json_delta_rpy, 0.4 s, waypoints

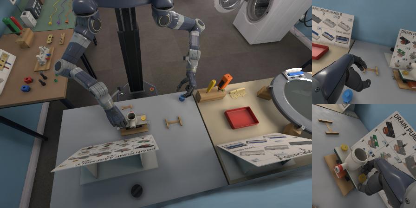R 580 -132 84, -1 -1 -100, 88 47 -1, 35, tips 15 22 124, 23 71 125, 6 72 125, -10 40 66, -21 39 59. L 487 255 152, 28 -67 -69, -92 -38 0, 36, tips 16 -21 124, 24 -72 125, 7 -72 126, -10 -40 66, -22 -39 59. Base. Camera 939 -21 863, -49 13 -86, 21 98 3

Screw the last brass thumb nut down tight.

{"right": {"position": {"x": 0.9, "y": 0.3, "z": 0.9}, "rotation": {"roll": 0.1, "pitch": -0.3, "yaw": 2.8}, "grip": 0.27, "thumb": {"thumb_x": 0.0, "thumb_y": 8.0, "thumb_z": 0.0}, "index": {"index_x": 0.0, "index_y": -6.0, "index_z": 1.0}, "middle": {"middle_x": 0.0, "middle_y": -8.0, "middle_z": 0.0}, "ring": {"ring_x": 0.0, "ring_y": 0.1, "ring_z": -0.3}, "little": {"little_x": 0.3, "little_y": 0.1, "little_z": -0.1}}, "left": {"position": {"x": -0.1, "y": 0.1, "z": 0.2}, "thumb": {"thumb_x": 0.5, "thumb_y": -0.7, "thumb_z": -0.2}, "index": {"index_x": -0.1, "index_y": -0.4, "index_z": -0.1}, "middle": {"middle_x": -0.4, "middle_y": -0.7, "middle_z": -0.1}, "ring": {"ring_x": -0.1, "ring_y": -0.1, "ring_z": 0.2}, "little": {"little_x": 0.7, "little_y": 0.5, "little_z": 0.0}}, "base": {"forward": 0.1, "left": 0.0, "turn_left": 0.0}}
